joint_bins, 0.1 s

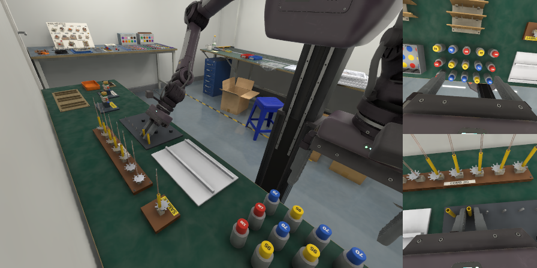R joints -4 65 -54 96 16 -23 -111, 429 -358 17, 70 -1 -72, -1 -100 1, 18. L joints 100 56 -116 116 -72 -3 149, 406 239 216, 0 0 -100, 0 -100 0, 110. Torso joints 873. Base. Camera 673 229 430, -57 -61 -54, -75 65 6

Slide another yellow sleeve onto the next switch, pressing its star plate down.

128 128 128 128 127 128 128 42 128 128 128 128 128 128 128 255 128 128 128 128
